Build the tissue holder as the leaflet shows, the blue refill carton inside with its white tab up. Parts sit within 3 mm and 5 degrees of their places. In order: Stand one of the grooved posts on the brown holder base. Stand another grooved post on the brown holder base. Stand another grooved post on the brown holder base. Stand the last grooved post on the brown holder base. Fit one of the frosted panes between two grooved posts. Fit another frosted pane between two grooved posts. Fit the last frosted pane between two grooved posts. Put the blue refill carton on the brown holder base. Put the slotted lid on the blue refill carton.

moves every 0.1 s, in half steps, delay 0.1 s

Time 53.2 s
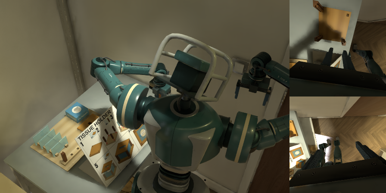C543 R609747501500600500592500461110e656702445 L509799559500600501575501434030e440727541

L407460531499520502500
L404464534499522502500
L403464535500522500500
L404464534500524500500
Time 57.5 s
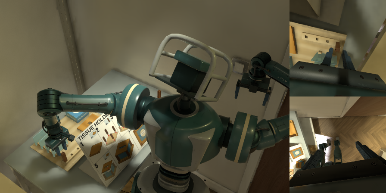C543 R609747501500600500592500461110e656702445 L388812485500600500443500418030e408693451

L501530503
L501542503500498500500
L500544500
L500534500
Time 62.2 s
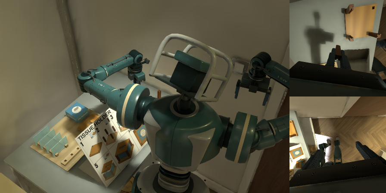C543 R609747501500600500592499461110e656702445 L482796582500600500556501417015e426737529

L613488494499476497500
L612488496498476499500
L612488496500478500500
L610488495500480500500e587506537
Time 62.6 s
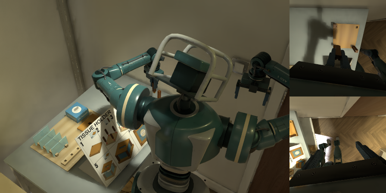C543 R609747501501600500592499461110e656702445 L506793581500600500569500428015e441742539

L608488495500482500500
L598492497501486498500
L584502496501488498500
L557520497500490500500
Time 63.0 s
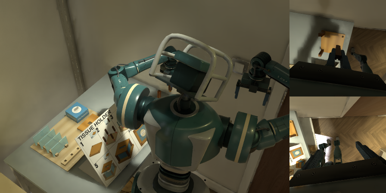C543 R609747501500600500592500461110e656702445 L528791580500600500577500437015e460744546

L535534499500494500500
L516536500
L505526498501498498500
L500514500
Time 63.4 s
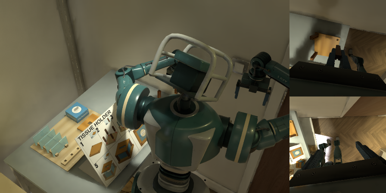C543 R609747501500600500592500461110e656702445 L535797580500600500580500440015e468747546

hold
hold
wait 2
L500500500499500502500
hold
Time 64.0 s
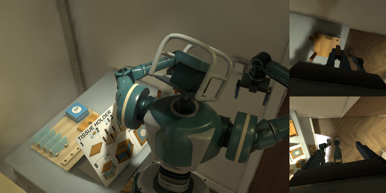C543 R609747501500600500592500461110e656702445 L535798580501600500580500440015e467747546

hold
hold
Le495486504
Le492468510
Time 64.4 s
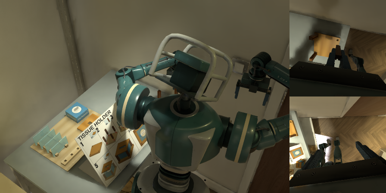C543 R609747501500600500592500461110e656702445 L535798580500600500580500440015e468747546

L500498500e493456512
Le498454512
Le496448511
Le501454510
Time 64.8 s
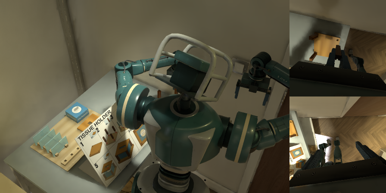C543 R609747501500600500592500460110e656702445 L535798580500600500580500440015e467739548

L500500500e501452507
Le503450506
Le511452506
Le507462504
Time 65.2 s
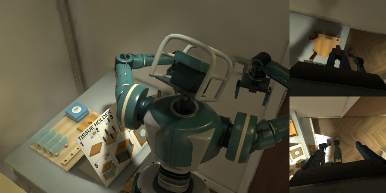C543 R609747501500600500592500461110e656702445 L535799580500600500580500440015e467729550

hold
hold
hold
hold
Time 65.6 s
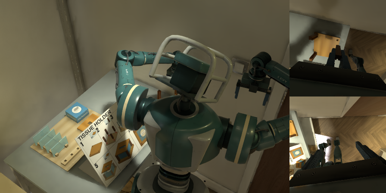C543 R609746501500600500592500461110e656703445 L535798580500600500580500440015e468724551

hold
L500514500
L500530500
L500548500
L500560500
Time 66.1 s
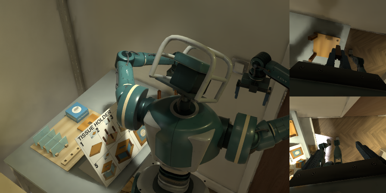C543 R609747501500600500592500461110e656703445 L535801580500600500580500440015e469726551

L501558498
L501548498
L500534500
L497524501
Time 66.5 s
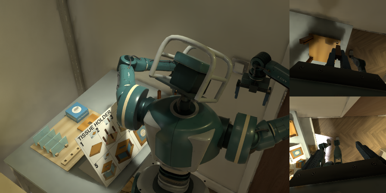C543 R609747501500600500592500461110e656703445 L535813580500600500580500440015e471732550

hold
hold
hold
hold
hold
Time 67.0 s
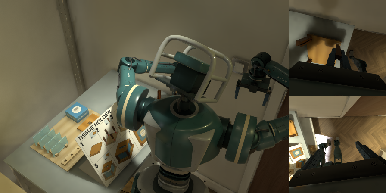C543 R609747501500600500592500461110e656703445 L534816580500600500580500440015e471734550

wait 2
L498512499
L496524498
L499528497e505508498
L502522501e507504499
L502518501
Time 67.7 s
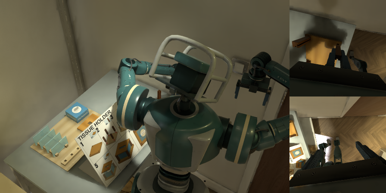C543 R609747501500600500592500461110e656703445 L534820580500600500580500440015e472735550

L500516500
L500516500
L500514500
hold
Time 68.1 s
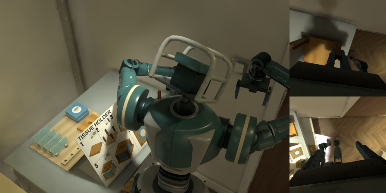C543 R609747501500600500592500461110e656703445 L534823580500600500580500440015e473737550

hold
L500504500
hold
L500504500500500500515
hold
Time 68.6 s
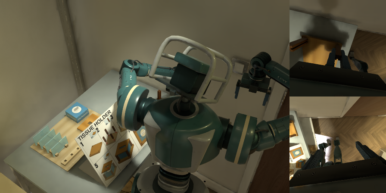C543 R609747501500600500592500461110e656703445 L534824580500600500580500440015e474737550

hold
hold
L500496500500500500494
L500482500
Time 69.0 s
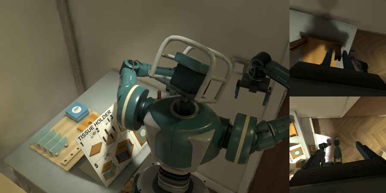C543 R609747501500600500592500461110e656703445 L534824580500600500580500440030e474738550

L500466500
L498450499
L493444501
L477456505
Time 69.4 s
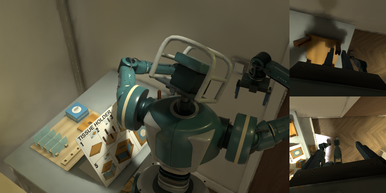C543 R609747501500600500592500461110e656703445 L534816580500600500580500441024e472735550

L454474509e456478496
L424490513500500500500e440484492
L404496516e425486486
L395500517
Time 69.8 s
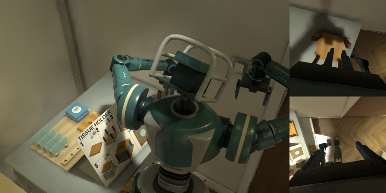C543 R609746501500600500592500461110e656703445 L522811582500600500580500441024e462730549

L394498519
L392496518
L392498518
L392498518500498500500
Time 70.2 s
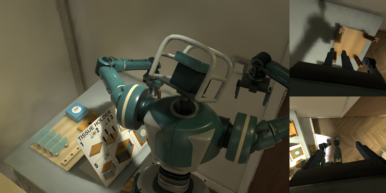C543 R609747501500600500592500461110e656703445 L499811585500600500580500440024e446728544

L394498519e442490468
L392498518e446488466
L392496518
L392496518
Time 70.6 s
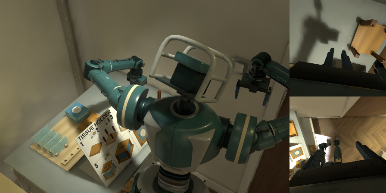C543 R609746501500600500592500461110e656703445 L477810589501600500581500441024e433727537

L392500513
L390498508
L393496500
L393496487499498502500
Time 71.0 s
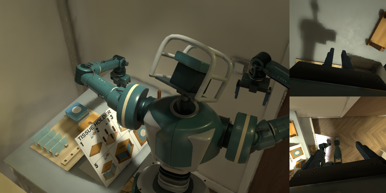C543 R609747501500600500592500461110e656703445 L454810591501600500581500441024e424727529

L394498476
L399496463
L404496451
L411498437502498501500
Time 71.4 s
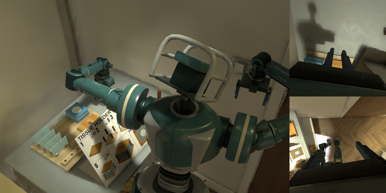C543 R609747501500600500592500461110e656703445 L432809585500600500581500442024e415726519

L419498428
L428496419e460492416
Re499504502 L435496414e464498412
L440498410e469498407
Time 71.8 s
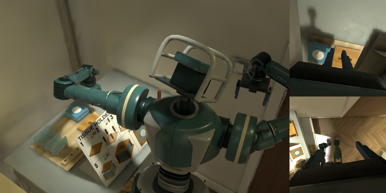C543 R609747501500600500592500460110e656703445 L415809569499600501582501443024e405723503

L444498407e476492407
L445498406e484490409
L445496406498498499500e489486407
L444496407e495486413
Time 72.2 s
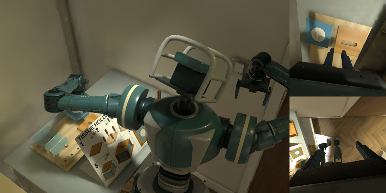C543 R609747501500600500592500461110e656703445 L403808548500600501582501443024e400722483

L446496408e501488416
L447498407e506486414
L445498406e510488419
L447498407e514490425
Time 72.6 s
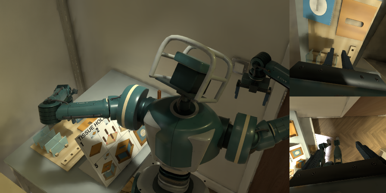C543 R609747501500600500592500461110e656703445 L392808528500600500582500443024e400719464

L448498412e517490427
L453498419
L460500432
L471514450499498502500
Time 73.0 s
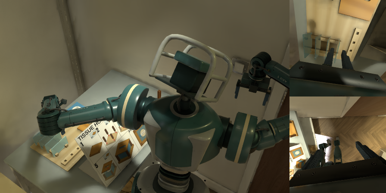C543 R609747501500600500592500461110e656703445 L382807510500600500582500443024e404717449

L481526469
L492528486500500500500
L496522495
L500512500
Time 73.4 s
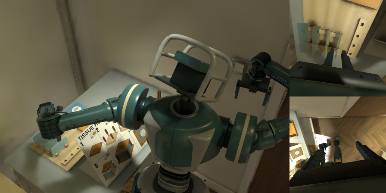C543 R609747501500600500592500461110e656703445 L378812504500600500583500444024e405718445

hold
hold
hold
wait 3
L500514500
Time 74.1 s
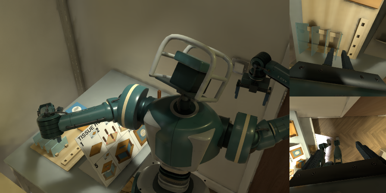C543 R609747501500600500592500461110e656703445 L378813504500600500583500444024e405719446

L503528499
L502538501
L500540500
L500532500
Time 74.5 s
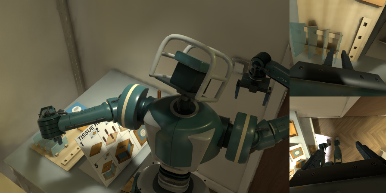C543 R609747501500600500592500461110e656703445 L379819504500600500583500444024e404721447

L501522498e499514502
Le500512500
L500502500
hold
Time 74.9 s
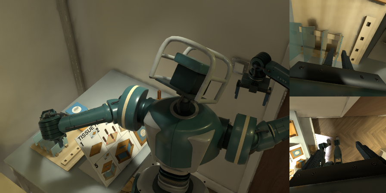C543 R609747501500600500592500461110e656704445 L379823504500600500583500444024e404724448

L500502500500500500476
hold
hold
hold
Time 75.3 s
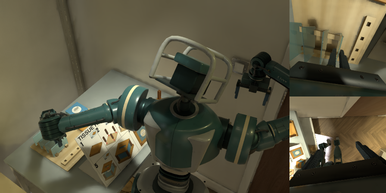C543 R609747501500600500592500461110e656704445 L379823504500600500583500444006e404724448

hold
hold
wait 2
Re501490498 L500482500
L500464500
